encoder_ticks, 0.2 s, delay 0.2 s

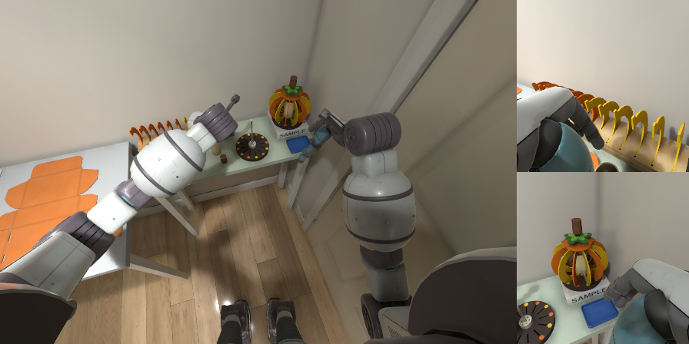R joints 10 13 1 133 15 -93 49, 537 -196 212, 12 46 -88, 88 -46 -12, 119, tips 21 -14 152, 30 130 154, 6 130 155. L joints 40 28 -49 107 -2 -102 112, 675 140 128, 32 -14 -94, -46 -89 -2, 31, tips 22 -22 154, 22 -94 155, 9 -54 92. Torso joints 554. Base. Camera 116 -4 758, 51 -3 -86, -6 -100 0
2165,2194,2054,3565,2222,992,2608,119,21,-14,152,30,130,154,6,130,155,2507,2366,1490,3271,2022,891,3324,31,22,-22,154,22,-94,155,9,-54,92,554,0,0,2048

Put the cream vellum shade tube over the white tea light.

2165,2194,2054,3566,2222,992,2608,119,21,-14,152,30,130,154,6,130,155,2502,2356,1491,3254,2009,879,3338,31,22,-22,154,22,-94,155,9,-54,92,554,0,0,2048
